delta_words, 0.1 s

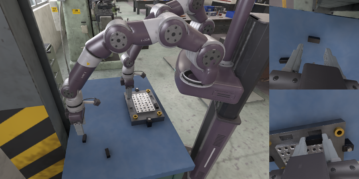R -27 561 747, 2 100 0, -22 0 98, 39. L -240 559 479, 0 100 0, -16 0 99, 52. Base. Camera 649, 1 58 82, 100 -2 0

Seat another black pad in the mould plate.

R left 1 down 16 near 9 tipaway 2 ccw 2 tipright 4 close 10 L left 1 B500500500
